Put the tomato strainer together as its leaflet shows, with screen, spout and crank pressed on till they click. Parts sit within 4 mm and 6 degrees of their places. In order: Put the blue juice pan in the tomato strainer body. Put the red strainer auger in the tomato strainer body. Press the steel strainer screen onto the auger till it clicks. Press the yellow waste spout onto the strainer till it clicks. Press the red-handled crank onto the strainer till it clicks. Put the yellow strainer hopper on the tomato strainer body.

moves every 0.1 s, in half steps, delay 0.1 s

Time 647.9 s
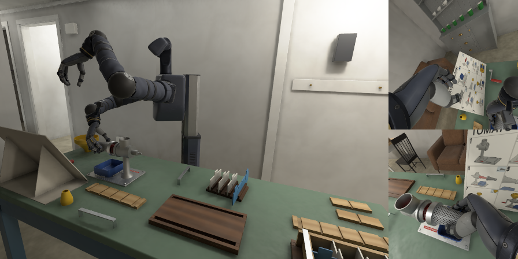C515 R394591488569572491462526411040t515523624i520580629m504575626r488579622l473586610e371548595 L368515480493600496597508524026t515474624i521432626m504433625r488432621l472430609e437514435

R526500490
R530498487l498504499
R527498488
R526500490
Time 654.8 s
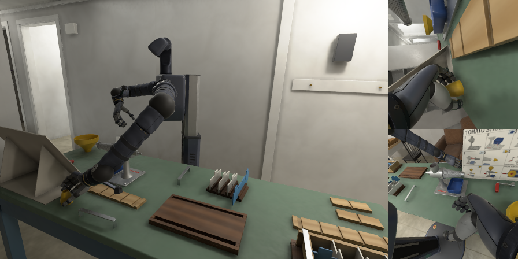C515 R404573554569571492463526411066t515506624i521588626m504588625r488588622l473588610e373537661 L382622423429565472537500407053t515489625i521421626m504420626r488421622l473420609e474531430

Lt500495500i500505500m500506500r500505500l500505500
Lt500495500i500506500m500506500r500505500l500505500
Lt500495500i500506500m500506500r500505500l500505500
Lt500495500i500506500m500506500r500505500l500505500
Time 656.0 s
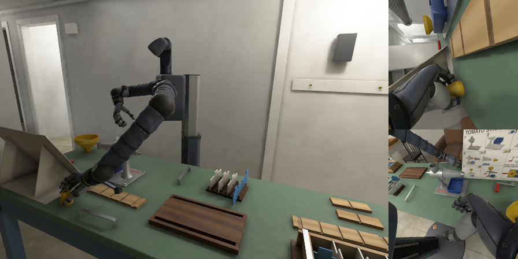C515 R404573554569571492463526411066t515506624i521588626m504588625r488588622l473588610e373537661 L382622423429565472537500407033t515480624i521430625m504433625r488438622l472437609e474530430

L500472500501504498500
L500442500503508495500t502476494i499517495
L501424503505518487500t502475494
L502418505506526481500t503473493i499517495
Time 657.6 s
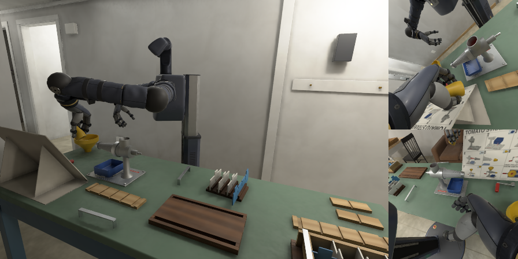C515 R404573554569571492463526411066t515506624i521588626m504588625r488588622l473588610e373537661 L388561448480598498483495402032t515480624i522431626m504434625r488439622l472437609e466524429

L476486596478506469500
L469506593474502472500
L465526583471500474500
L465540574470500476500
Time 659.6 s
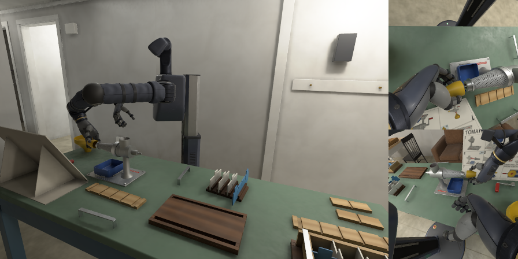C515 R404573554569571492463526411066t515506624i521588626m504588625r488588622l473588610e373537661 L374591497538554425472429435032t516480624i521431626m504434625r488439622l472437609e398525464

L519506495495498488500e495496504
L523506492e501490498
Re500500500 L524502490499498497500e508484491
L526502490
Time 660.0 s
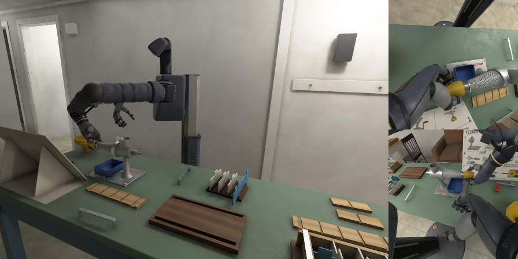C515 R404573554570571492463526411066t515506624i521588626m504588625r488588622l473588610e373537661 L377592496541551424469430436032t516480624i521431626m504434625r488439622l472437609e398524464

L526500490
L524500490
L527502488
L527502488
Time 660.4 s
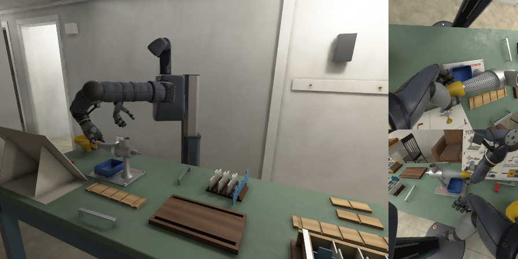C515 R403573554570571492463526411066t515506624i521588626m504588625r488588622l473588610e373537661 L381592495541551424469430436032t514480624i520431626m503434625r488439622l472437609e400522461

Lt504469491i500518495
R509498496 L517502491
L507502495
L498502499
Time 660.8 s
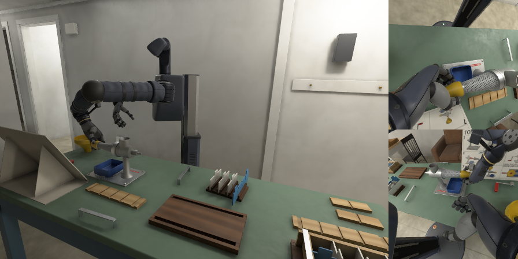C515 R403573555570571491463526411066t515506624i521588626m504588625r488588622l473588610e373537661 L381592495541551424470429436032t513480624i520431625m503434625r488439622l472437609e401522461

L492502502
L492502502
L494502503
hold
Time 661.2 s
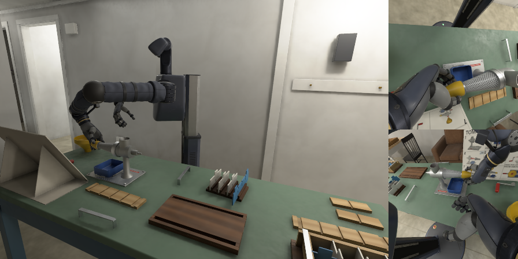C515 R404573554569571492463526411066t515506624i521588626m504588625r488588622l473588610e372537660 L381592495542550424469430436032t515480624i521431626m504434625r488439622l472437609e400523462

L495500504500502500500
R499502502
hold
Lt500477494i500515496m501507497
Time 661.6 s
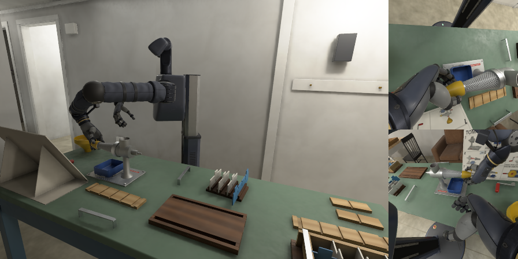C515 R404573554569571492463526411066t515506624i521588626m504588625r488588622l473588610e372537661 L381592495542550424468430436032t516480624i521431626m504434625r488439622l472437609e399523463

L499500502t500492499i500505499m500502499
L502500501t500501500i500499500m500499500r500499500l500499500
L502500501t500502500i499498500m500498500r500497500l500497500
R500500500 L500496504t500503500i500497500m500497500r500496500l500496500
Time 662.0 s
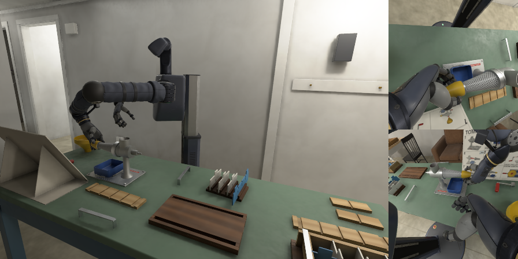C515 R404573554570571492463526411066t515506624i521588626m504588625r488588622l473588610e373537661 L381592495541550424468430436036t516482625i521429626m504433626r488439622l472437609e399523462

L494480524t500503500i500496500m500496500r500495500l500495500
L485464547t500509500i500489500m500487500r500486500l501486500e475476536
L482464552503510499500t500507500m500487500r500487500l499482500e473462544
L485472542506520497500t500504500r500488500l500485500e479470538
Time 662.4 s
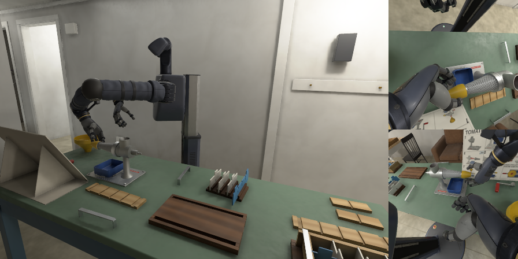C515 R404573554569571492463526411066t515506624i521588626m504588625r488588622l473588610e373537661 L378586501540551424468430436049t515488625i521422626m504424626r488429622l472426610e397520466

L485484526510526494500r500491500
L484496512513532493500t500499500
L485502506513534493500r500497500
L483504506513534493500
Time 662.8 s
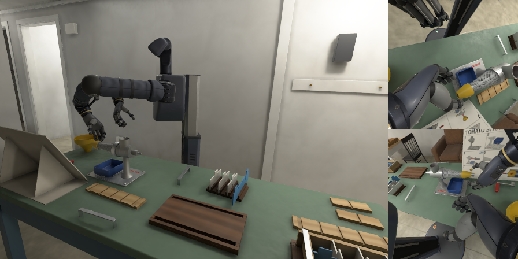C515 R404573554570571492463526411066t515506624i521588626m504588625r488588622l473588610e373537661 L375584506526555421452437440057t515489625i521417626m504417626r488417622l472415609e393517472

L481504505513534493500
L481504505513536493500e494490515
L482506504511536492500e494478519
L480506503511534492500
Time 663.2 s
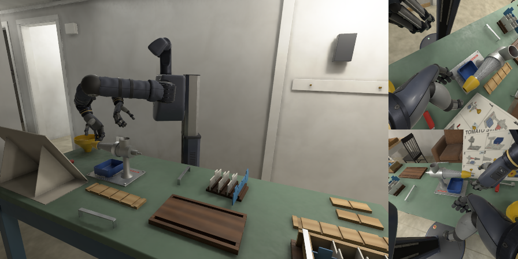C515 R404573554570571492463526411066t515506624i521588626m504588625r488588622l473588610e373537661 L370585508510562422436444448057t515489625i521417626m504417626r488417622l472415609e392517476

L480506503511534492500
L478508502511534492500
L478508502511534492500
L478508502509536491500
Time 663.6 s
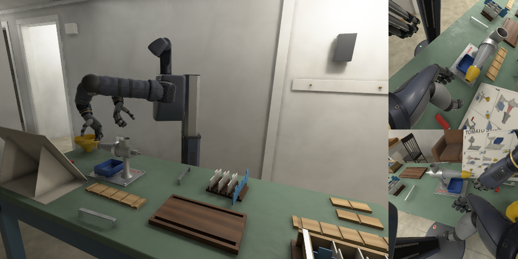C515 R404573554569571492463526411066t515506624i521588626m504588625r488588622l473588610e373537661 L365587508492569428419453464057t515489625i521417626m504417626r488417622l472415609e390516479

L478508499509536491500
L478508499510534490500
L478508499510534490500
L478508499508536491500
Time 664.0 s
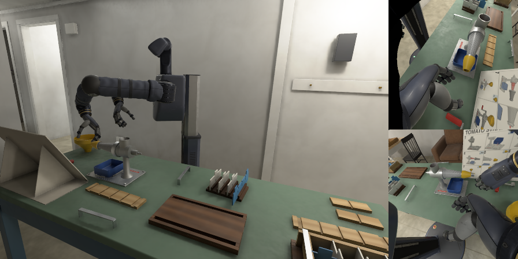C515 R404573554569571492463526411066t515506624i521588626m504588625r488588622l473588610e373537661 L360588509481574436410460481057t515489625i521417626m504417626r488417622l472415609e390517480

L476508498508536491500
L476510498508534491500
L476510498508534491500
L476510498506536490500
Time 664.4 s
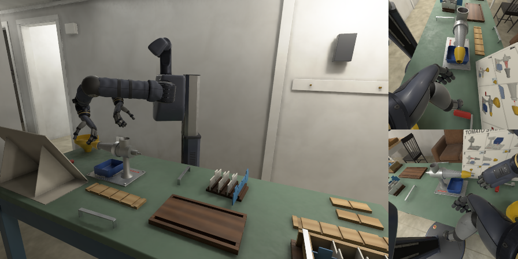C515 R404573554569571492463526411066t515506624i521588626m504588625r488588622l473588610e373537661 L353591509470580448405469506057t515489625i521417626m504417626r488417622l472415609e389518482

L477510496506536490500
L479510497506532490500
L487506499504520493500
L496502500
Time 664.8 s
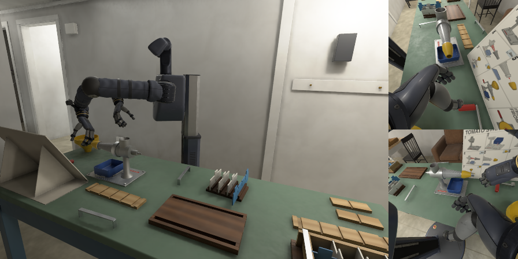C515 R404573554569571492463526411066t515506624i521588626m504588625r488588622l473588610e373537661 L348593509465585460407476528057t515489625i521417626m504417626r488417622l472415609e388519483

hold
hold
L489504499502514497500
L479508497505530491500
L475510495504536489500
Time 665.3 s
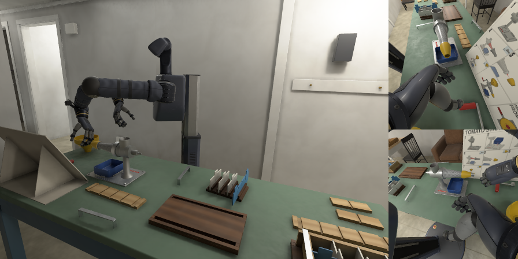C515 R404573554569571492463526411066t515506624i521588626m504588625r488588622l473588610e373537661 L347593509464586463409477533057t515489625i521417626m504417626r488417622l472415609e388519483

L475510495504536489500
L474512497504536489500
L474512497504536489500
L475510495503536490500
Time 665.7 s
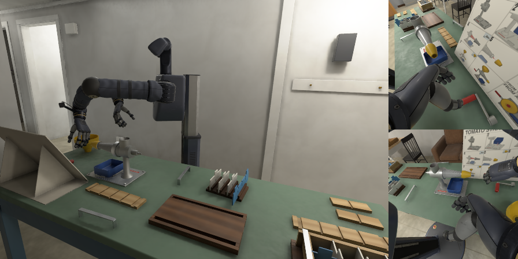C515 R404573554569571492463526411066t515506624i521588626m504588625r488588622l473588610e373537661 L342595508464590476419483556057t515489625i521417626m504417626r488417622l472415609e388520484

L475510495501536489500
L475510495501534489500
L475512495501534489500
L475512495501536489500
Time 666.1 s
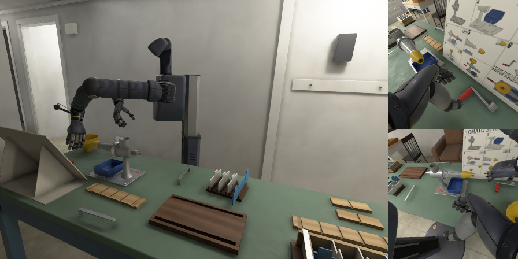C515 R404573554569571492463526411066t515506624i521588626m504588625r488588622l473588610e373537661 L337598508466593486434487574057t515489625i521417626m504417626r488417622l472415609e388520485

L475510495501536489500
L475510495499536490500
L475512495499536490500
L475512495499536490500
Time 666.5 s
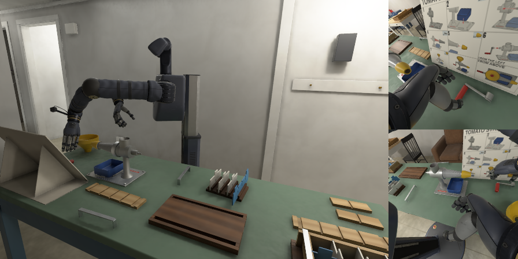C515 R404573554569571492463526411066t515506624i521588626m504588625r488588622l473588610e373537661 L331600507473596496458492590057t515489625i521417626m504417626r488417622l472415609e387520485

L477512496499536490500
L477512496499536490500e499514497
L477512496499536490500e501516494
L477512496499536490500
